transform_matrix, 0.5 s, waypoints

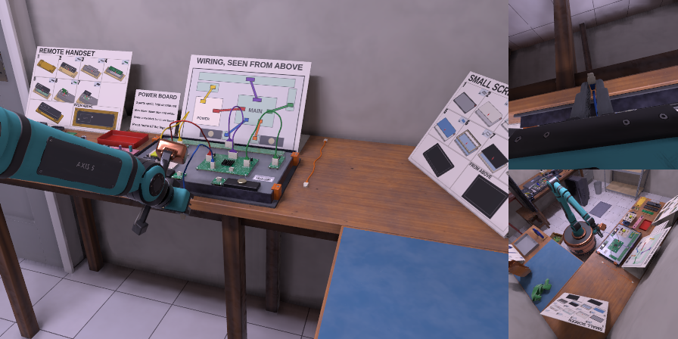R 624 50 799, 69 7 -72, -11 99 0, 11. Base. Camera -105 -508 1347, 81 40 -44, 44 -90 -1
matrix: -0.717 -0.112 0.688 0.624 -0.083 0.994 0.075 0.050 -0.692 -0.004 -0.722 0.799; gripper: 0.011
base: 0.000 0.000 0.000

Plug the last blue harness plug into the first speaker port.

matrix: -0.773 -0.145 0.618 0.639 -0.112 0.989 0.092 0.073 -0.625 0.002 -0.781 0.881; gripper: 0.000
